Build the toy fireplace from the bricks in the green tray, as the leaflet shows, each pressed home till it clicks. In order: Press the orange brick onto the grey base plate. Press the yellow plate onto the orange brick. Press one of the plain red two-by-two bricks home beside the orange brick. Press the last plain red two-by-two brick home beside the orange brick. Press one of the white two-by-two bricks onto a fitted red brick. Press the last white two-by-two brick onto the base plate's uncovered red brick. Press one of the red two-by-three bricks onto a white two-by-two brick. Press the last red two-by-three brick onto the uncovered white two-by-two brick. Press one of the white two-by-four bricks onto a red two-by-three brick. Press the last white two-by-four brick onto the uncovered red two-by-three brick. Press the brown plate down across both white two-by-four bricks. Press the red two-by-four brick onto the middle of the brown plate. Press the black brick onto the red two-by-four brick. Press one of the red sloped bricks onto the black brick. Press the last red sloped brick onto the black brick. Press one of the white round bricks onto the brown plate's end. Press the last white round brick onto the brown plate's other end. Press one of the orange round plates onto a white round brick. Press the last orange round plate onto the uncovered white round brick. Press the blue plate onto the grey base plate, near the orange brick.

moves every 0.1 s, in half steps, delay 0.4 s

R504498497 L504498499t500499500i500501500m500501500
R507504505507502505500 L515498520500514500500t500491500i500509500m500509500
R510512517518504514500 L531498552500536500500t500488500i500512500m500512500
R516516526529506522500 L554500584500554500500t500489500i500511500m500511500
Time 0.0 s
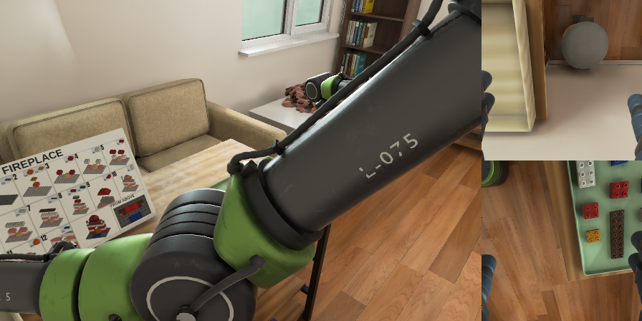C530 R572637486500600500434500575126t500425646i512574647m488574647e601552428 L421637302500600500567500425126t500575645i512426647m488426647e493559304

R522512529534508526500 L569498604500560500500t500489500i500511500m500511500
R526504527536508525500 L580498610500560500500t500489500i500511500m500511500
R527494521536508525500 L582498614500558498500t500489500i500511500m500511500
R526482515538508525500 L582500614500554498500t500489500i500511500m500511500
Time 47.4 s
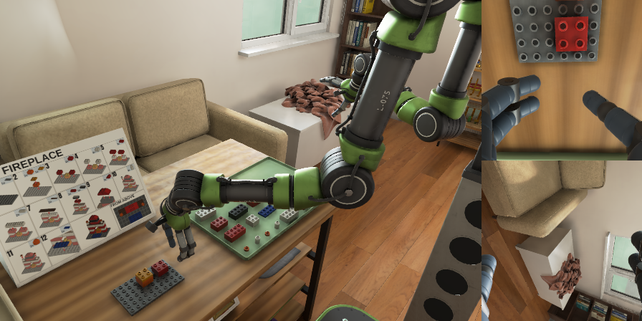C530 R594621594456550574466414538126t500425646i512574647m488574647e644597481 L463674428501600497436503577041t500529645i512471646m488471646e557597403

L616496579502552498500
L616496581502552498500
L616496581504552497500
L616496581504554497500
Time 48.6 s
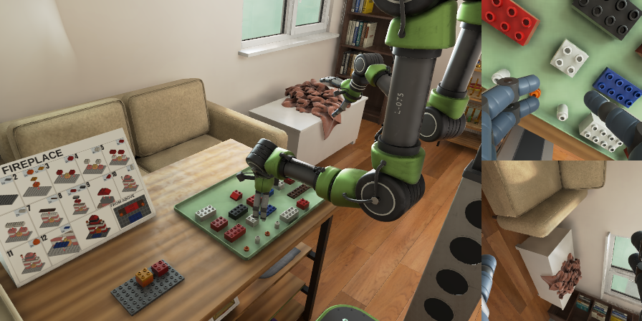C530 R594621594456550574466414538126t500425646i512574647m488574647e644597481 L524671472499600498527502596043t500530645i512471646m488471646e575597392

L611504578504550497500
L591512564504534497500
L567520547502518498500
L538518525
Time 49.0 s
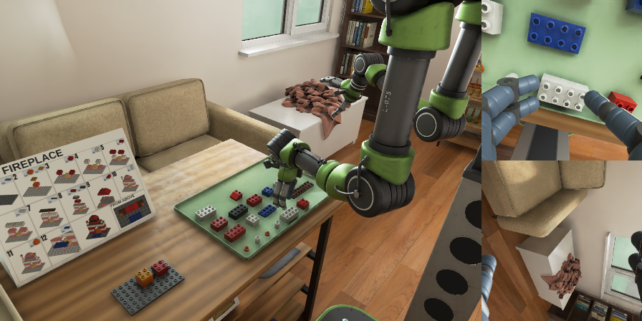C530 R594621594456550574466414538126t500425646i512574647m488574647e644597481 L544671486499600498555502583043t500530645i512471646m488471646e571597394

hold
hold
hold
L500498500
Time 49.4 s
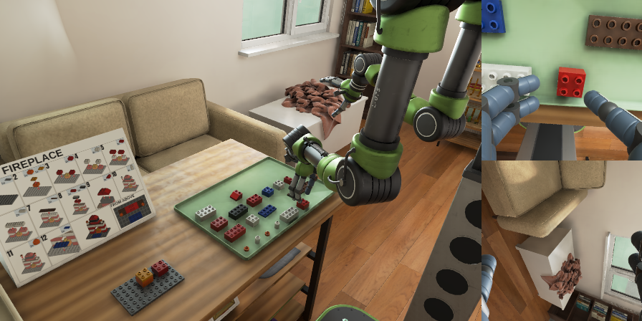C530 R594621594456550574467414538126t500425646i512574647m488574647e644597481 L559673496499600499570501571043t500530645i512471646m488471646e567597402

hold
hold
L502520500
L500538500t500497500i500504500m500504500
L500542498t500489500i500511500m500511500
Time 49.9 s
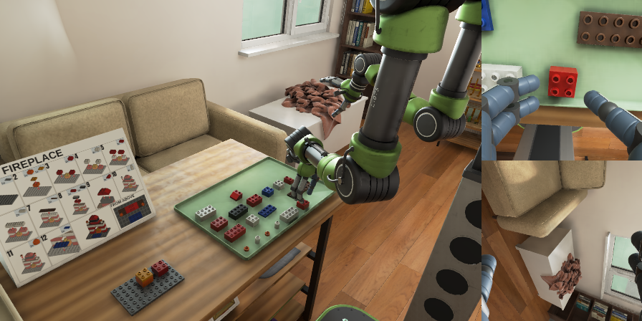C530 R594621594456550574467414538126t500425646i512574647m488574647e644597481 L560674497500600500570500571043t500530645i512471646m488471646e567597403

L500530498t500494499i500505499m500505499
L502516498t500499500i500502500m500502500
Lt500499500i500501500m500501500
Lt500488497i500510498m500510498
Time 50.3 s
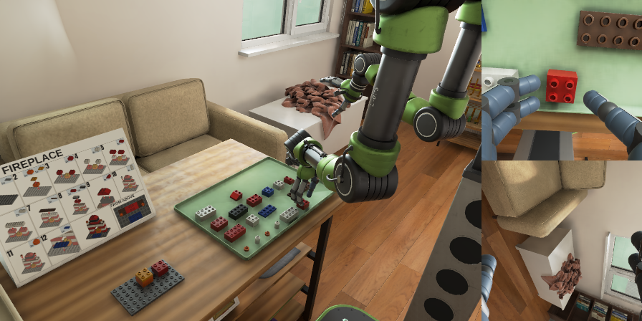C530 R594621594456550574467414538126t500425646i512574647m488574647e644597481 L560678498500600500570500571039t500529645i512472646m488473646e567597404

L500498498t500478492i500517495m500517495
L500490498t500475489i500520493m500520493
L500478498
L500462498i500521492m500521492
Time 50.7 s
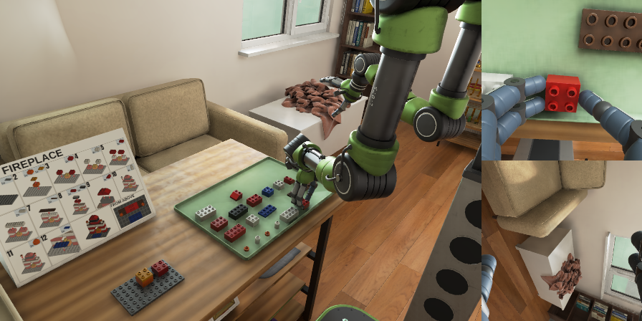C530 R594621594456550574467414538126t500425646i512574647m488574647e644597481 L560681498500600500570500571030t500524645i512477646m488477646e566597405

L500450498
L502460498
hold
hold
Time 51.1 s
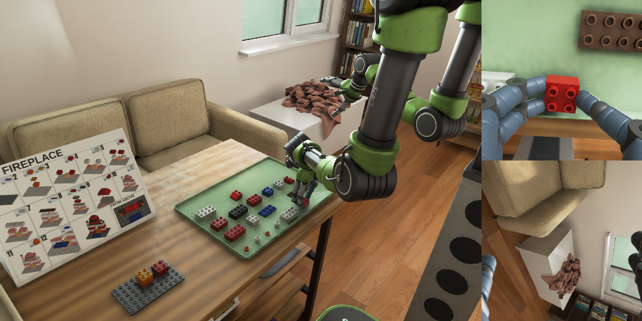C530 R594621594456550574467414538126t500425646i512574647m488574647e644597481 L560679498500600500570500571025t500521644i512478646m488478646e566597405

L500498498
hold
hold
L477484481500498500500
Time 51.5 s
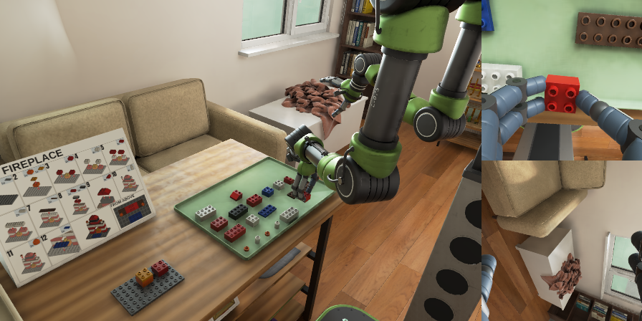C530 R594621594456550574467414538126t500425646i512574647m488574647e644597481 L560673497500600500570500571025t500521644i512478646m488479646e567597403

L452474462500492500500
L425472440500482500500
L407482428500470500500
L398490419500464500500
L394494418498460500500
L394496416498460500500
